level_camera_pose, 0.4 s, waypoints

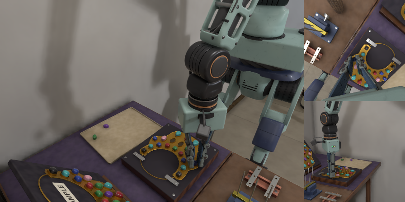R 105 441 392, 0 100 0, -99 0 -11, 12. Base. Camera 494, -2 54 84, 100 3 0
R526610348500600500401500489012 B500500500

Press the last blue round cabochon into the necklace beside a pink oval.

R526610348500600500401500489028
